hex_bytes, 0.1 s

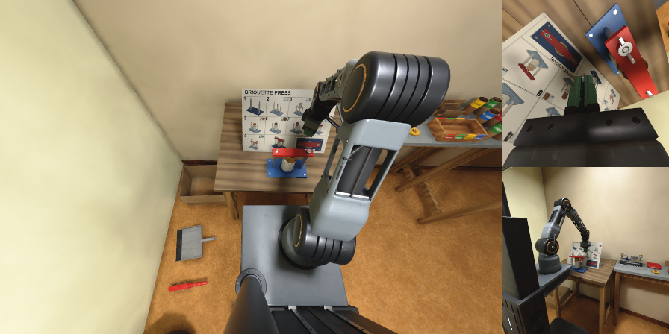R 244 577 474, 0 100 0, -53 0 -85, 3. Base. Head 0 62. Camera 1593, 0 88 47, 100 0 0

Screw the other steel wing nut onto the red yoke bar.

774831726802810712FF8800800800800800
